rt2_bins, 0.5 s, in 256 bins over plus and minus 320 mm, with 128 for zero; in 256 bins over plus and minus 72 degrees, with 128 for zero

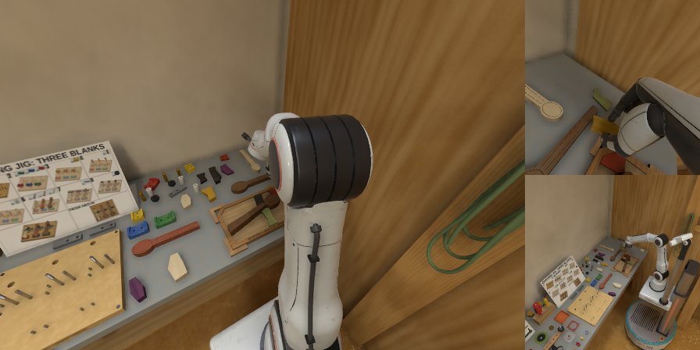R 596 -273 76, 23 2 -97, 19 -98 3, 15, tips 21 41 177, 22 89 178, 9 64 89, -14 61 80, -31 59 73. Base. Camera 15 115 672, 66 -36 -66, -48 -88 0

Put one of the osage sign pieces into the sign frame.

0 76 141 126 128 128 122 254 128 128 128 128 128 128 128 128 128 128 128 128 128 128 128 128 128 128
